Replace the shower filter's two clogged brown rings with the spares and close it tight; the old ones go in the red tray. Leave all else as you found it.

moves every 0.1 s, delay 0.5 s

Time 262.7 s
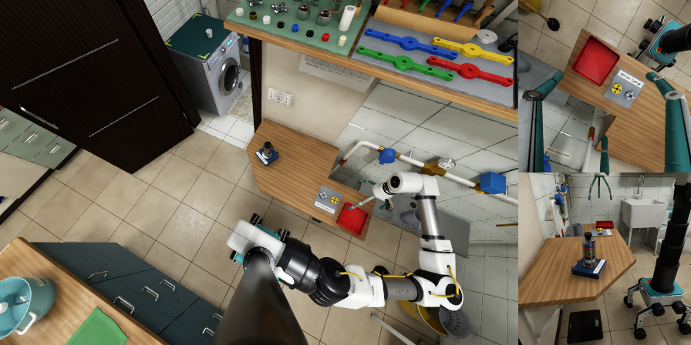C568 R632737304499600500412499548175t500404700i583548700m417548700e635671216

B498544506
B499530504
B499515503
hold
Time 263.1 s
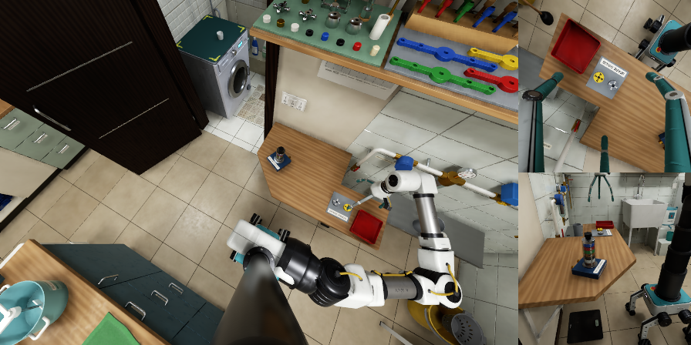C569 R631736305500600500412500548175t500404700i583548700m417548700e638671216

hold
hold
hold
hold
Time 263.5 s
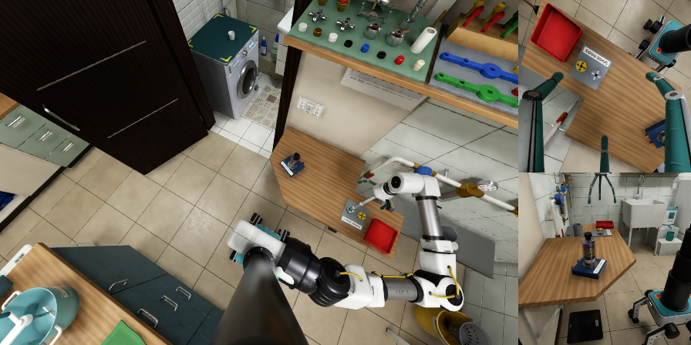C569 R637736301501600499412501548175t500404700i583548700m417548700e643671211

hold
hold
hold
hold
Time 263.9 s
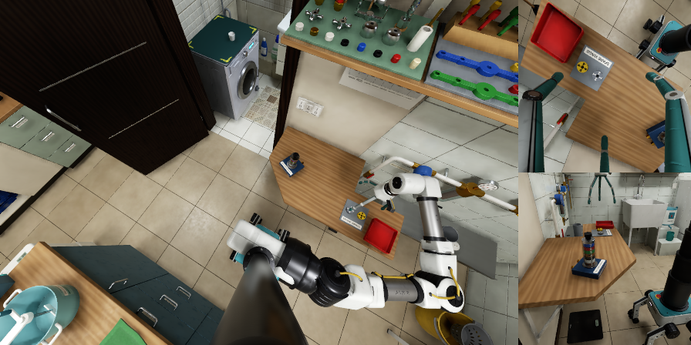C569 R635737302499600500412499548175t500404700i583548700m417548700e637671214

R499499499
hold
hold
hold
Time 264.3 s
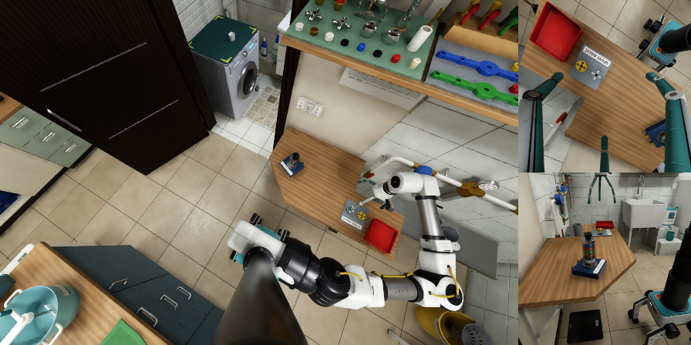C569 R634736303500600500412500548175t500404700i583548700m417548700e637671215

R490498507500498500500t500504500i497498500m503498500
R481496515500496499500t500509500i492495500m508495500
R467495527500494499500t500512500i490494500m510494500
R457494536500492499500t500511500i490495500m510495500
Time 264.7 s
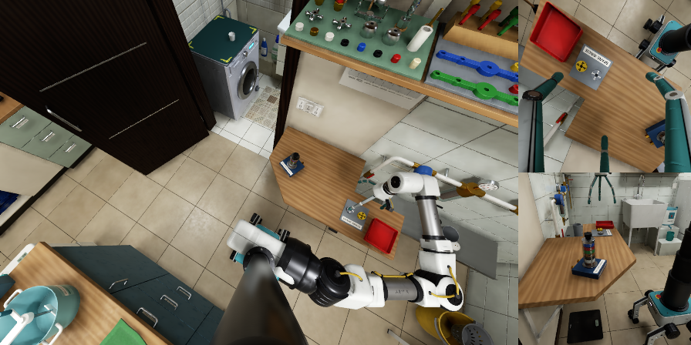C569 R634736303500600500412500548175t500404700i583548700m417548700e637671215

R450494543500490500500t500511500i490495500m510495500
R446494546500489500500t500511500i490495500m510495500
R445494547500489500500t500511500i491494500m509494500
R444495547500489500500t500511500i491494500m509494500
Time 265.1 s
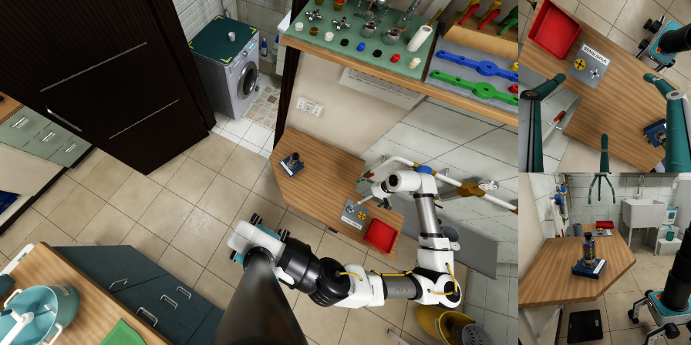C569 R631736306500600500411500546165t500411700i577544700m423544700e637672217

R444495547500489500500t500511500i491494500m509494500
R444496547500489500500t500511500i490495500m510495500e482505558
R445497548501489500500t500511500i490495500m510495500e482494557
R445498548501489500500t500511500i490495500m510495500e480491556
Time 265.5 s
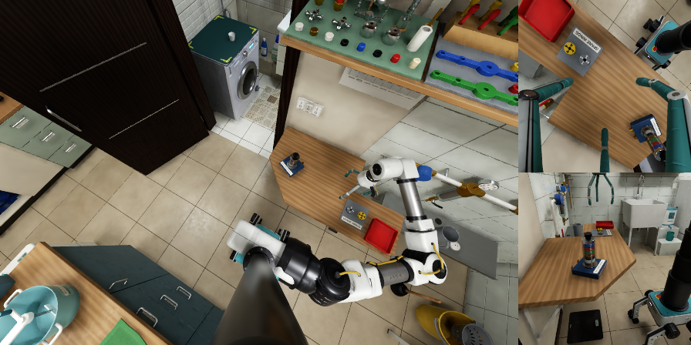C569 R616735319500600500407500537135t500426700i564537700m436537700e636676231

R445498547501489500500t500512500i490494500m510494500
R444499547501489500500t500512500i490494500m510494500
R444501547500489500500t500512500i490494500m510494500
R444502547500489500500t500512500i490494500m510494500
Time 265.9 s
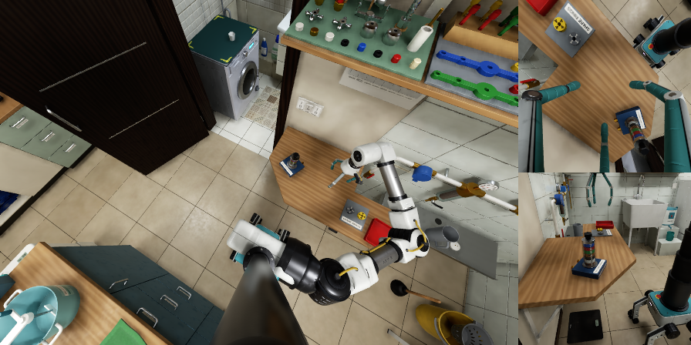C569 R600734333500600499403500525106t500441700i552530700m448530700e632679251

R445505547500489500500t500512500i490494500m510494500
R445507547501489500500t500506500i491495500m509495500
R447511545501490500500t500504500i495497500m505497500
R450516542501490500500t500506499i494497499m506497499
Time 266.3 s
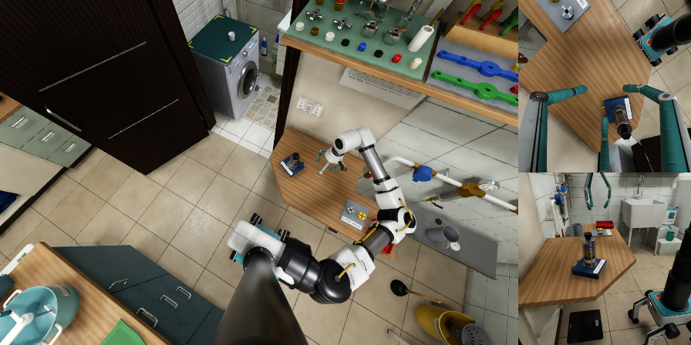C569 R583733348500600500401500513077t500457700i539523700m461523700e624677269

R461521532501491500500t500501500i499499500m501499500
R473522522501493500500
R485517511t500498500
R493509504501498500500
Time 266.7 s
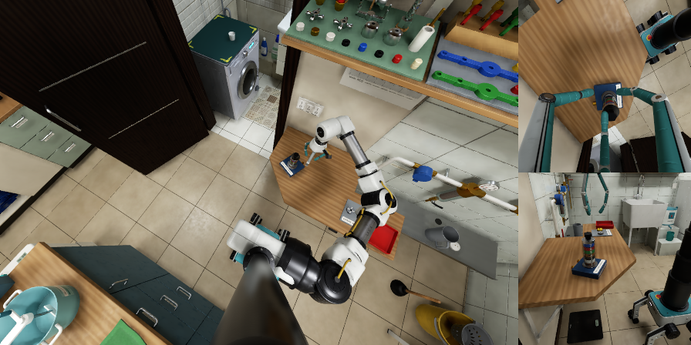C569 R566735363500600499400500501050t500469700i527516700m473516700e612677286

hold
hold
hold
hold
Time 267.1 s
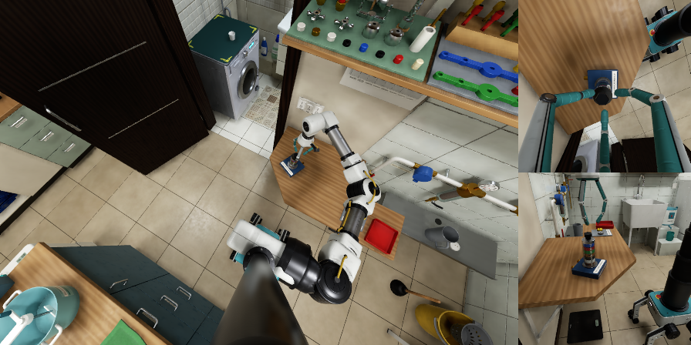C569 R555742373500600499400500492045t500471700i525514700m475514700e600678296

hold
R498498499
hold
hold
R497503505
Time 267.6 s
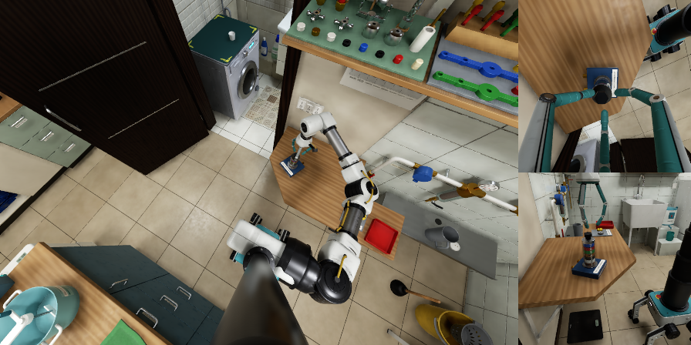C569 R554743374500600500400500491046t500471699i525515700m475515700e599679297

R497510510
R496520512
R496527511
R497527507
R499523503t500502500i497498500m503498500
R499516501t500505500i495497500m505497500
R498509500i495497500m505497500
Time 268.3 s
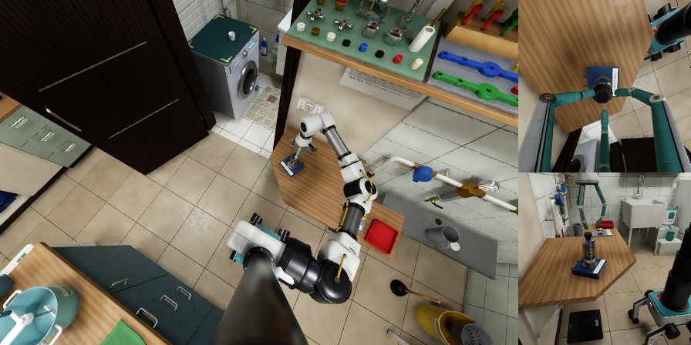C569 R554745376500600500400500491046t500471699i525515700m475515700e598679298

R498504499t500505500i495497500m505497500
Rt500505500i496498500m504498500
Rt500506499i492496498m508496498
Rt500522492i472484488m527485488
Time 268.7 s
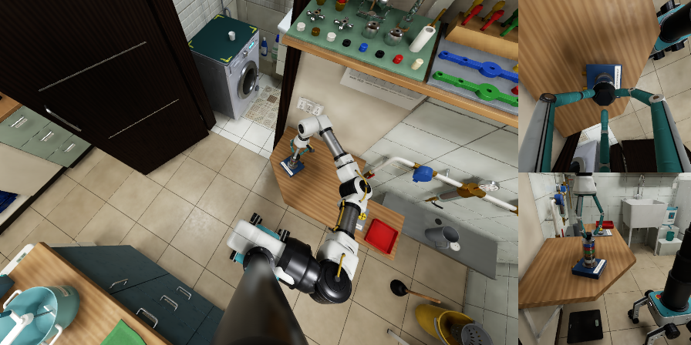C569 R553753378500600500400500491042t500472699i524514700m476514700e595682299

R498499500500499500500t500534485i458475476m541477477
R498499500t500528489i466479483m532481484
Rt500520493i473483488m524486489
Rt500524491i469480485m528483486
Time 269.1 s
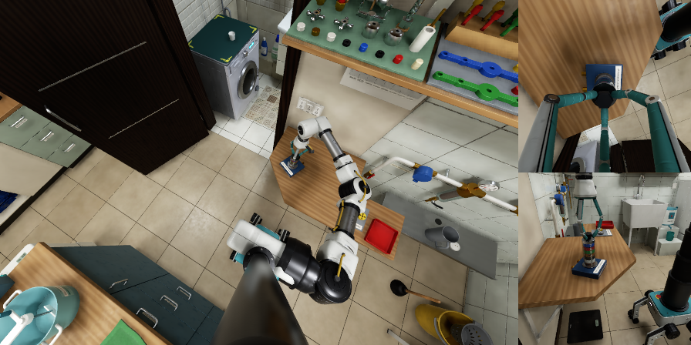C569 R553755378500600500400500491030t500477700i519511700m482510700e594683298

R498498500500495500500t500530488i462476479m536479481
R498498499500487500500t500536485i456473474m542476476
R498498499501472500500
R498498499501455499500
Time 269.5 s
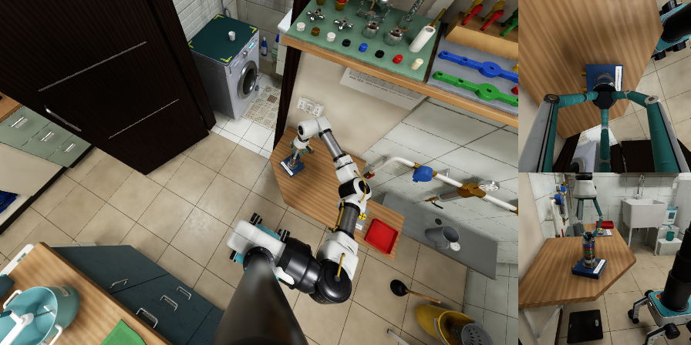C569 R553755378500600500400500490025t500480698i516510699m486509698e594683298

R498498499500441499500
R498498500500433499500
R498498500500429500500t500532487i460474477m539478479
R499498500500428500500t500526491i467477483m531482485
R499498500500428500500t500530489i462475479m536479481
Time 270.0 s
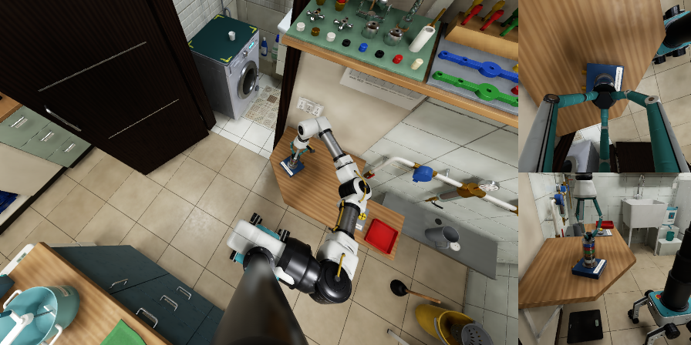C569 R553755378500600500402500479024t500480698i516510699m486508698e594683298

R498498501500428500500t500534486i457472475m540476477
R498498501500428500500t500535485i455471473m543475475
R498498501500428500500
R498498501501428500500i455470473m543474475
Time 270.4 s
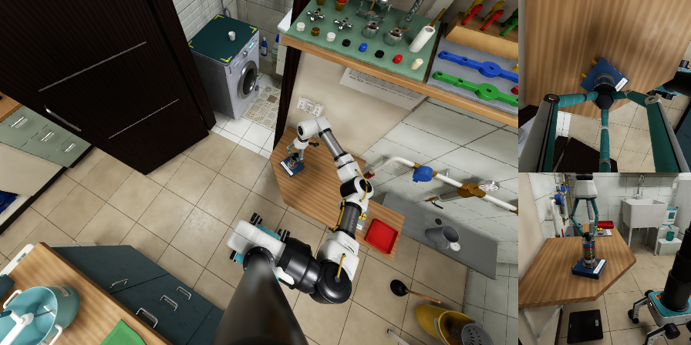C569 R553755377500600500436500423024t500480698i516510699m486509698e595680299

R498498501501428500500i455469472m543474474
R498498501501428500500
R497498502500428500500
R497498502500428500500m545474474
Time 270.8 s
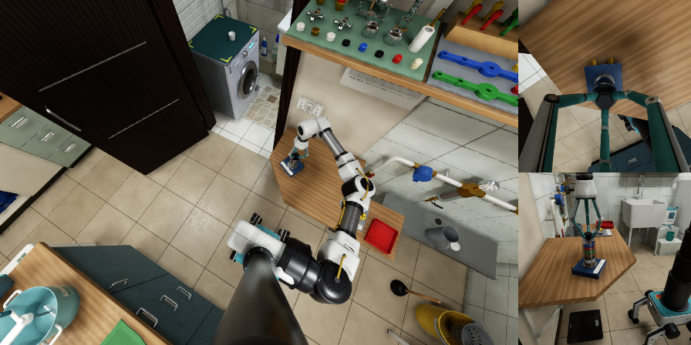C569 R553755377500600499509499400024t500481697i516511699m486509698e595678300

R497498502500428501500
R497498501500427501500
R496498501500427501500
R496498501500428500500
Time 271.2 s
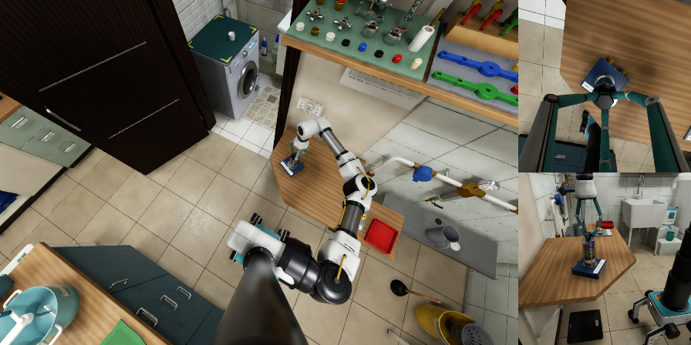C569 R553755378501600500576499435024t500481697i516511699m486509698e596676300

R496498501500428500500
R496498501500428500500
R496498501500428501500
R496498500500428501500t500536485i456468472m546474473
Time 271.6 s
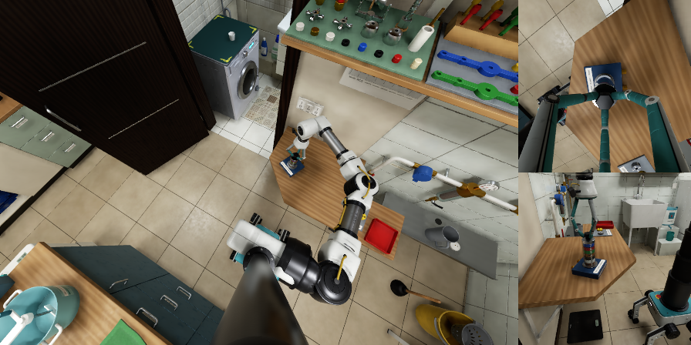C569 R553755378501600500600499507024t500481697i516511699m485509698e596674301

R495498500499428500500i456467471m547474472
R495498500499439500500
R495498500499460500500
hold
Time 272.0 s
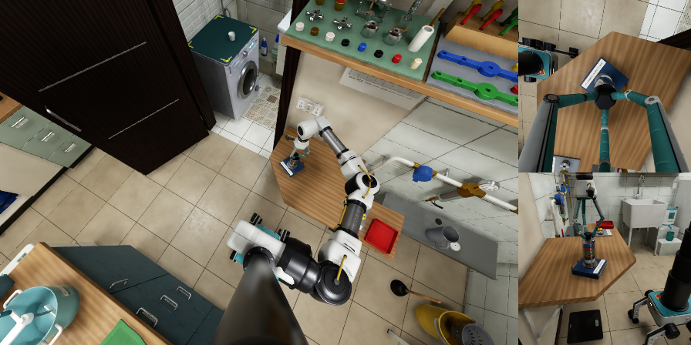C569 R553755378501600500566499575024t500481697i515511698m485509698e596672301

R496498499t500538484i454468470m548474471
R496498499500498500500
Rt500539483i454467469
R498499499
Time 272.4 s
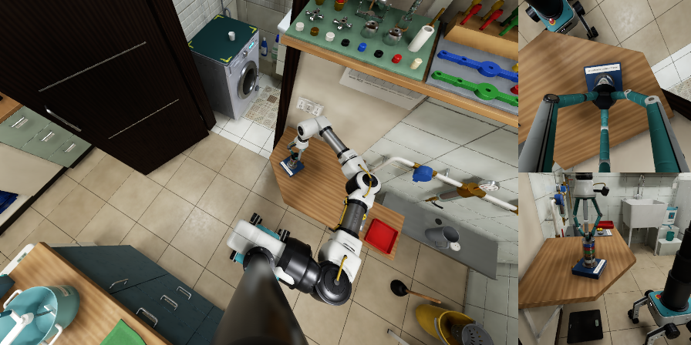C569 R553755378501600500496500600024t500480697i516510698m485508698e596671301

hold
Rm548474470
hold
R498499499500500500500
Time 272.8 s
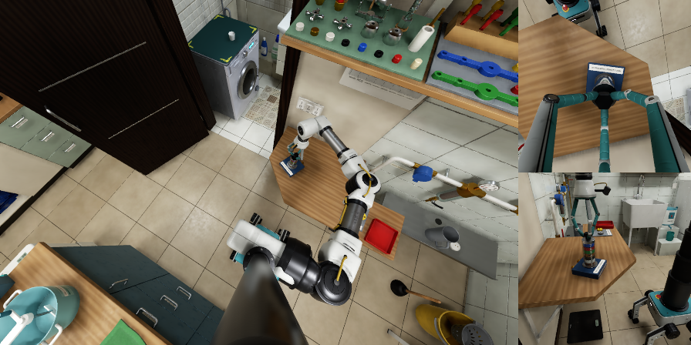C569 R553755378501600500478500598024t500480697i516510698m485508698e596670301

hold
hold
hold
Rt500536485i455469472m546475473
R497498499500502500500t500518494i477483490m524487490
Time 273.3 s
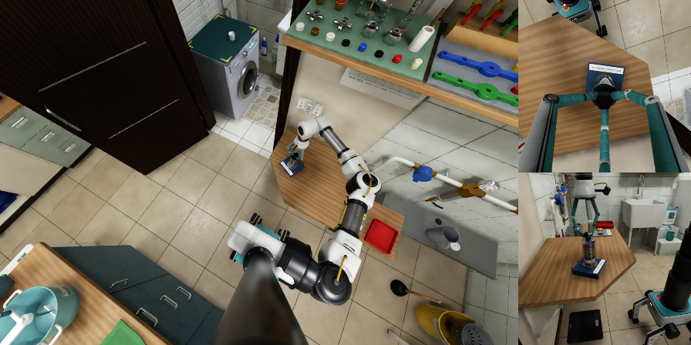C569 R554755378501600500478500597024t500480697i516510698m486509698e596670301

R496498499t500499500i500500501m500500501
Ri501500500m499500500
R496498499500505500500t500499500i501501500m499501500
R497499499500524500500t500499499i502501499m500501499
R498499499500547500500t500498500i503502500m500501499
R499499499500565500500t500498500m500501499
R499499499500573501500t500498500
